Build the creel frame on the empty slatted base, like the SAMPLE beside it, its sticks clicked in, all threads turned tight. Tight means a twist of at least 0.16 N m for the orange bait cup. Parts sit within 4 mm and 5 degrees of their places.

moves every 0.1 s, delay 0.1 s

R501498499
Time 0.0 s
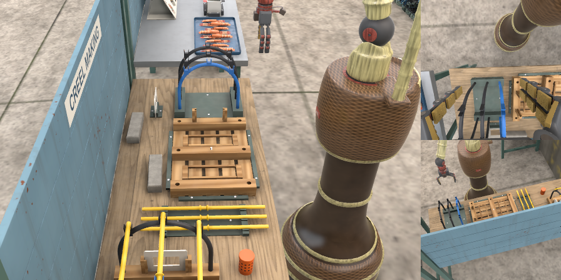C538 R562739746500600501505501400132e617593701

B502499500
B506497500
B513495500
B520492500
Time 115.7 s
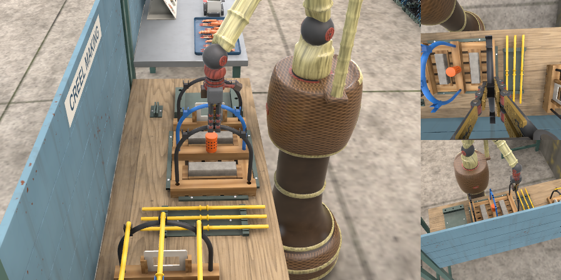C538 R506742592499600501504501400015e566603644

hold
hold
hold
R501498502
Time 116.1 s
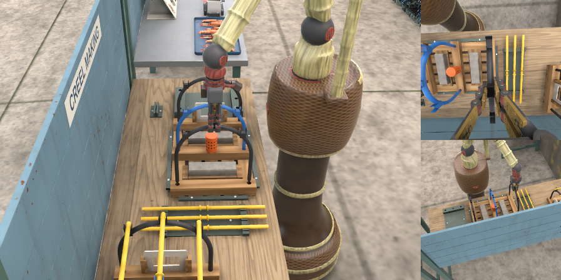C538 R506742592499600501504501400015e565603644

hold
hold
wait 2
R501500500
R502502499499501500500
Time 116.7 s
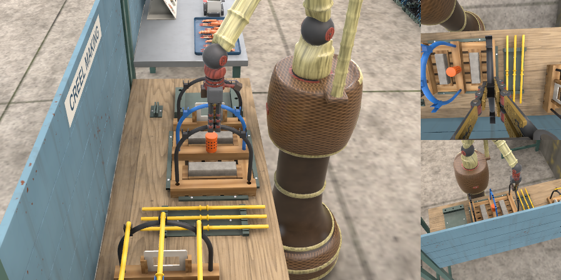C538 R506742592499600500504501400015e565603644

R502504500
R501504501
R501504501
R501504501
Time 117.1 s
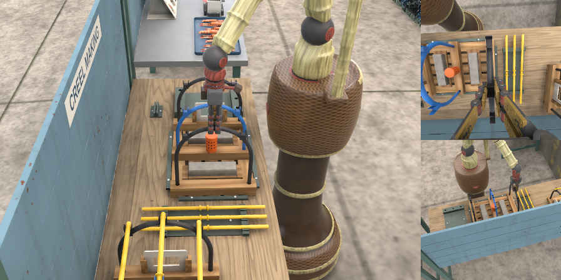C538 R506744591499600500503500400015e565604644

R502504501
R501504501
R501504501
R501504501
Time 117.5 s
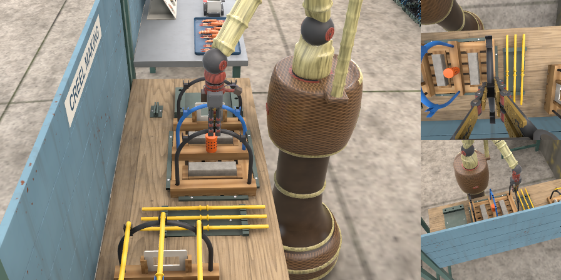C538 R506747591500600500504500400015e564605643

R501504501
R501504501
R501504501
R501504501
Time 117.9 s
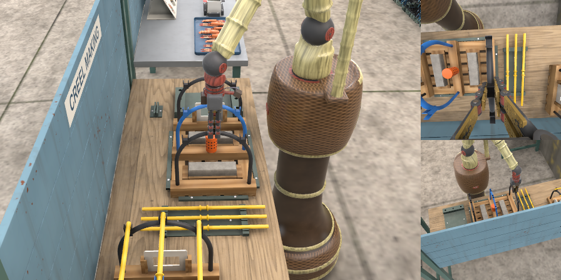C538 R506749591500600500504500400015e563607642

R501504501
R501504501
R501504501
R501503501
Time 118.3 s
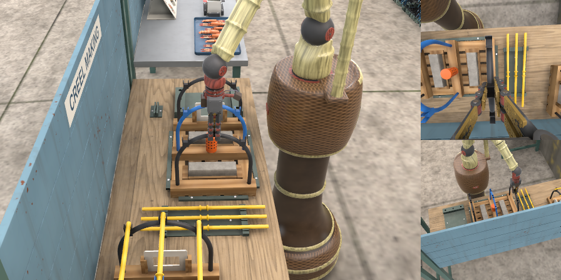C538 R506752591500600500503500400015e562608641

R501503501
R502502501
R502502502
R501502502
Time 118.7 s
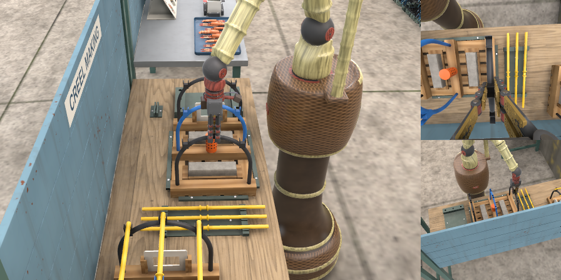C538 R506754591500600500504500400015e561609640

hold
R501499501
hold
hold
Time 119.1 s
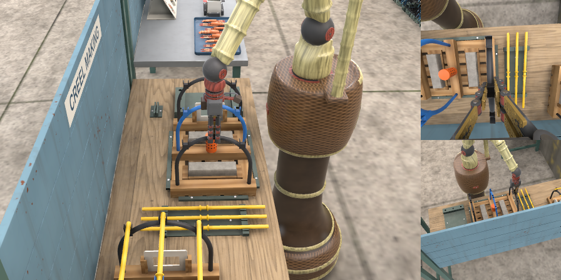C538 R506754591499600500503500400015e561609640

R501499501500500500510
R501499501500500500506
hold
hold
hold
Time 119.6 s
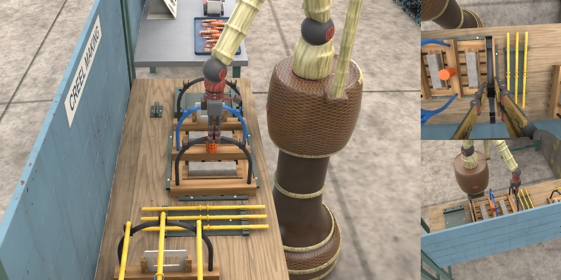C538 R506755591500600500503500400019e560609640

R502498502
hold
hold
hold
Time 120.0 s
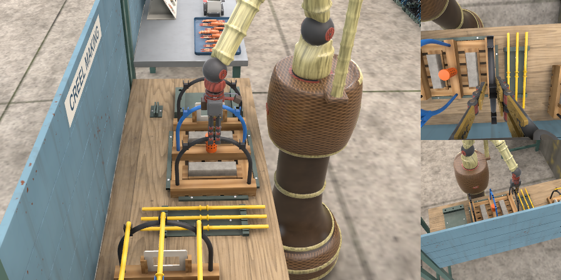C538 R506755592500600500503500400023e561609640

hold
hold
hold
hold
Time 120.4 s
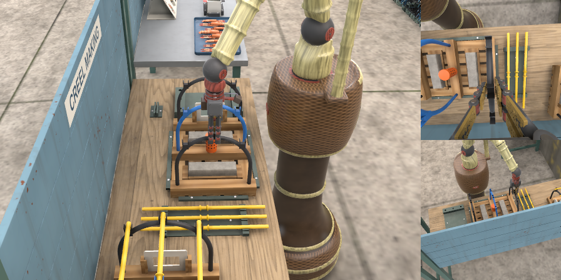C538 R506755591500600500503500400021e561609640

R501489501
R501478501
R501468501
R501466501
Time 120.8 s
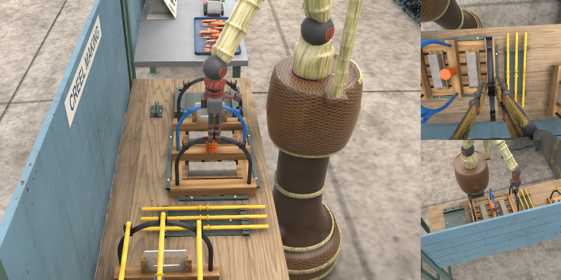C538 R506751591500600500503500400021e562607641

R500465500
R498468498500500500515
R492480490
R486494482
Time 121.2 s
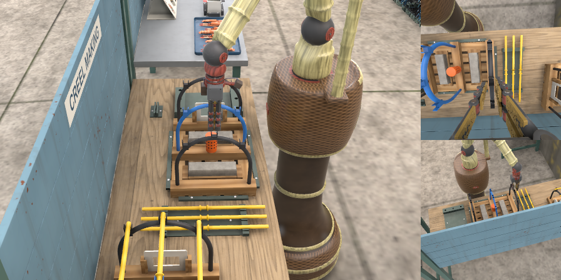C538 R506738591499600500503500400021e567602645

R479511473
R474521468
R473529468
R476533471
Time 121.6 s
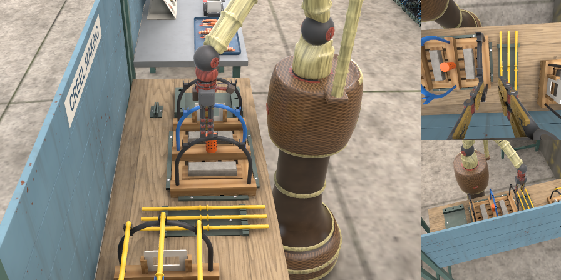C538 R498741581500600500503500400036e560608638

R480539475
R483543479
R487547484
R490549488499499501500
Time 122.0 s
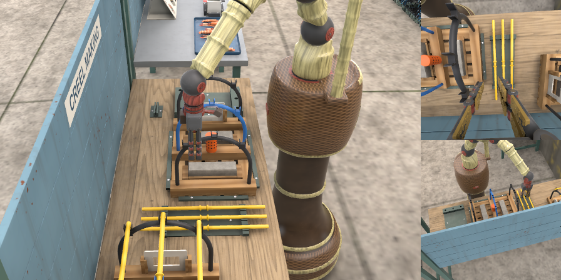C538 R489756570500600501503501400036e549623627

R493551491
R496552494
R498553497
R500553500
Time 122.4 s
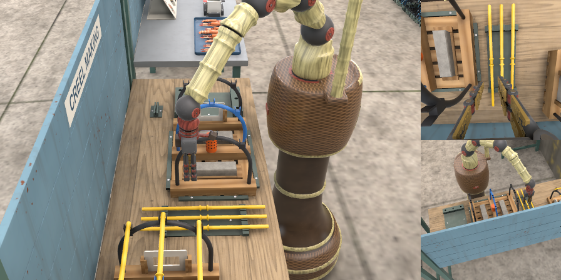C538 R485777565500600501504501400036e542638620

R501551501
R501547502
R501536502
R502525502
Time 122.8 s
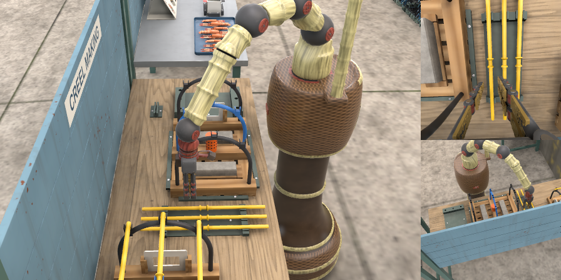C538 R484798564500600500504500400036e538653615

R502511501
R502503501
hold
hold
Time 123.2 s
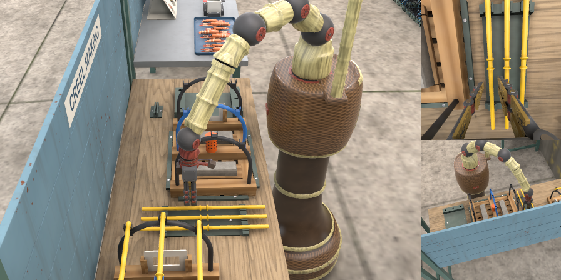C538 R484806564499600500504500400036e536658614

hold
R501506501
R501514502
R502523502
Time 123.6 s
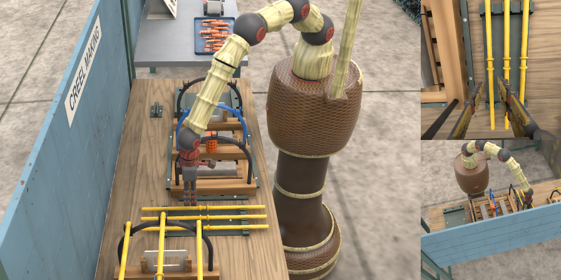C538 R484806564499600500504500400036e536659614

R500524501499501501490
R501521501
R501514501
R501506501
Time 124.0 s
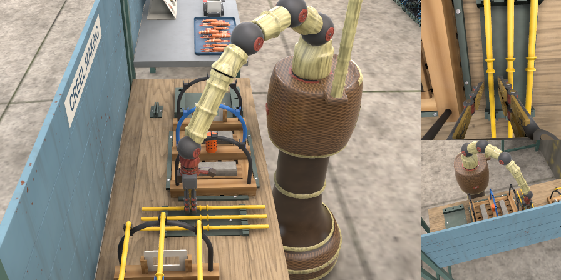C538 R484816564499600500503500400035e535667612

hold
R501498501
R501497501500500500474
hold
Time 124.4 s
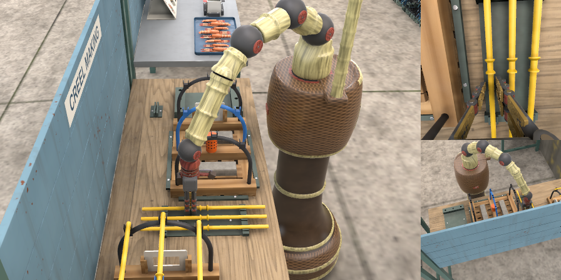C538 R484819564499600499503499400026e534668612

hold
hold
hold
hold
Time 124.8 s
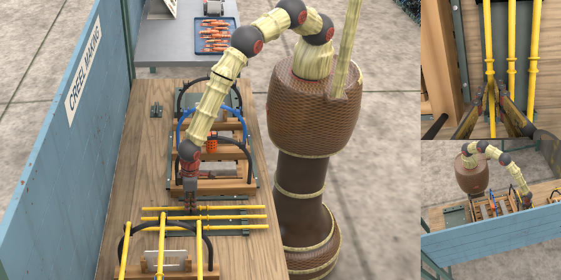C538 R484818564499600499503499400013e534668612

hold
hold
R501487502
R501475502
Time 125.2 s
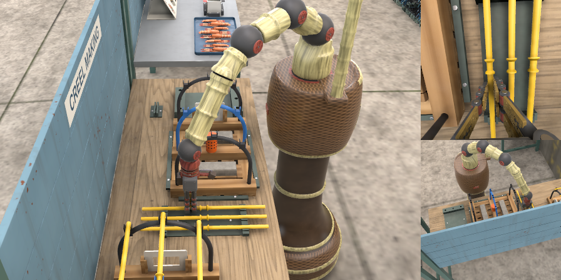C538 R484818564499600499503499400012e534668612

R501458501
R501448500
R500442500
R501442501
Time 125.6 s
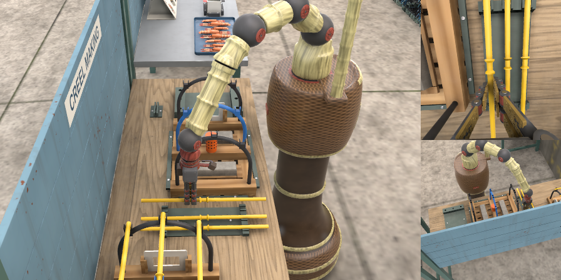C538 R484805565498600499503499400012e537657614

R500442500
R500441500
R501441501501499499500
R502441504501498499500
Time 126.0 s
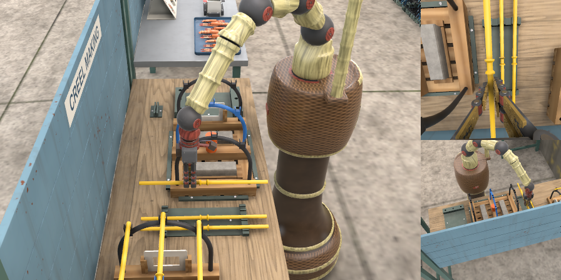C538 R484782564498600499503499400012e541641619

R503441508500496500500
R504442512500494500500
R506444518500491499500
R508448524501488499500
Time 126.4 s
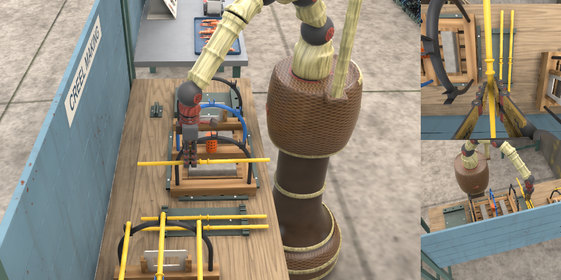C538 R485760567498600499509499400012e548625626

R509455531501484499500
R511463536501482500500
R512472538500481499500
R512479538500480499500
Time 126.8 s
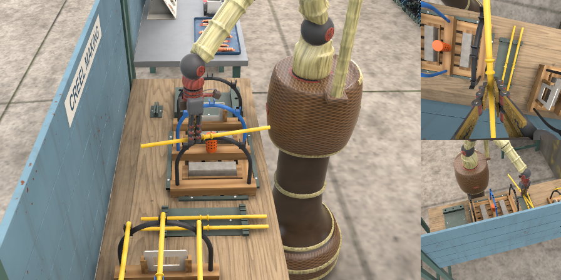C538 R488742578498600499529499404012e555612636

R511485538501480499500
R511487538501480500500
R512488538501481500500
R513488538501481500500
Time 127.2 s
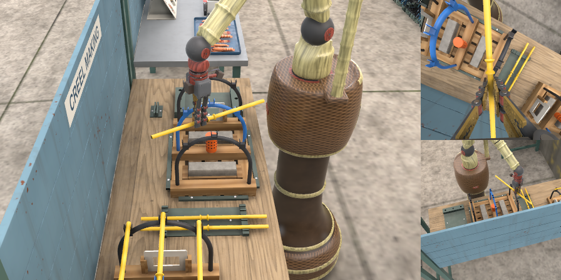C538 R493735593499600499554499416012e561604646

R512488539501481500500
R512488538501480500500
R512489537500480499500
R512490536501481499500
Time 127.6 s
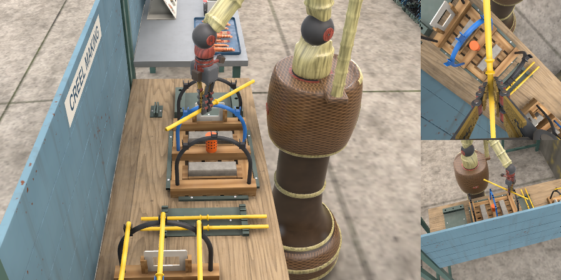C538 R497731608498600499575500434012e567598655

R511493534501481500500
R510496532501481500500
R509500529501481500500
R508503527500481500500
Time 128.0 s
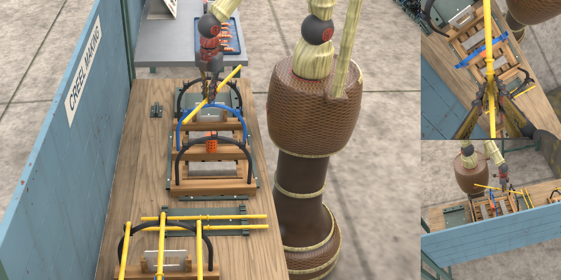C538 R501729622499600499590500456012e573594663

R507508523500481500500
R506513519500481500500
R505521513501481500500
R503526507501482500500
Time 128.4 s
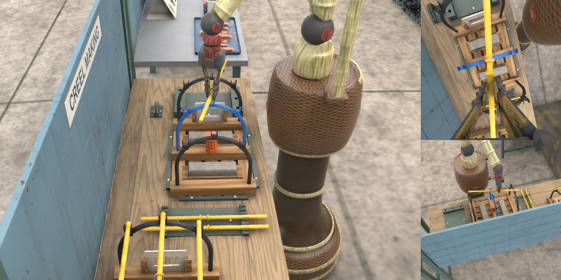C538 R504733631499600498598500482012e574593666

R502524503501486500500
R502517502500491501500
R501507501500495501500
R502501502
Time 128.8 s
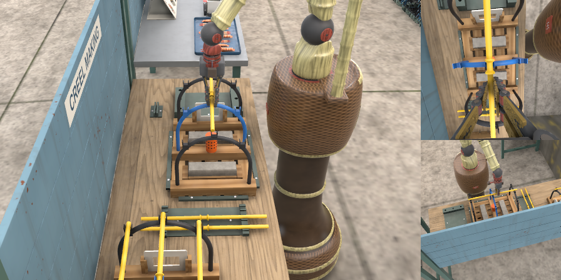C538 R504743633500600500600500502012e569597664

hold
hold
hold
R502505501
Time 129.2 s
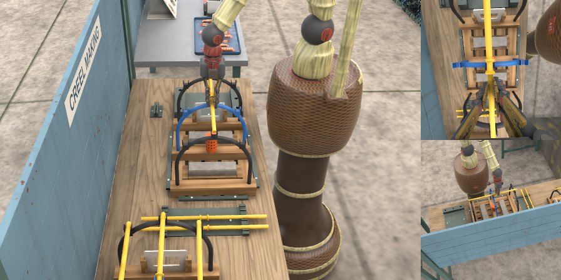C538 R504743633499600500600501504012e569597664

R503510501500501500500
R503512501
R501508501
R501507501
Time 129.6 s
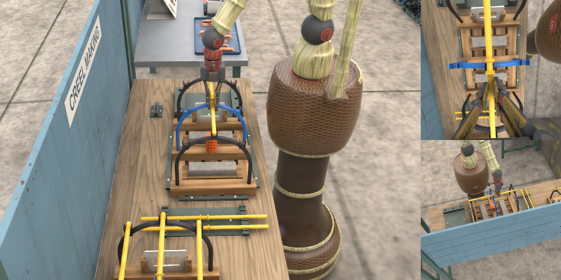C538 R505747633500600500600500503012e567599663

R501508501
R502508501
R502510502
hold
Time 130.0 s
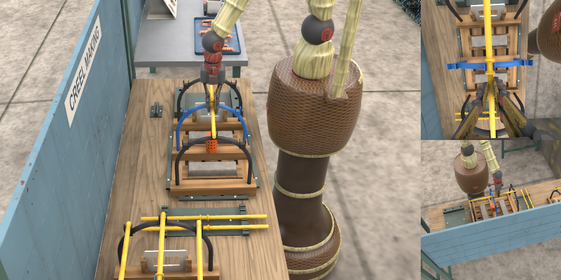C538 R505749633499600500600501503012e565600662

hold
R502507502
R502503502
R502499502
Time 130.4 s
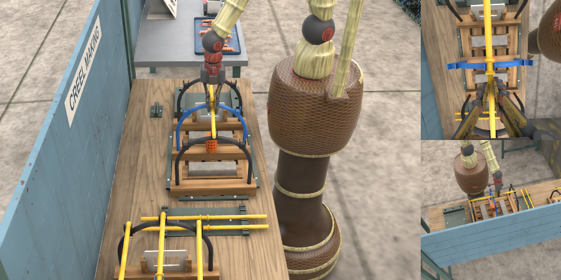C538 R505749633499600500600501503012e565600662

R502496502
R502496502
hold
R502496501
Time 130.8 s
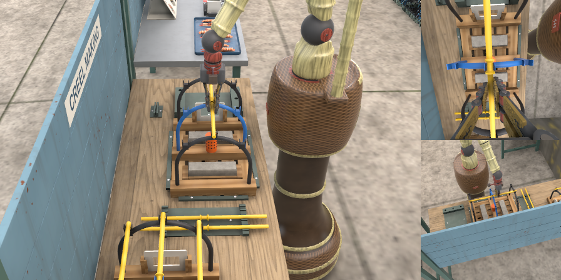C538 R504749633500600500600500503012e566600663

hold
hold
hold
R501500501
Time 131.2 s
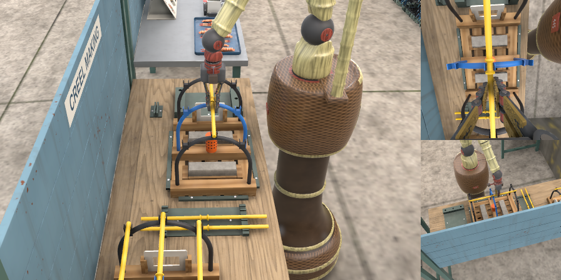C538 R505748633500600500600501503012e566599663

R501502502500500500519
hold
hold
hold
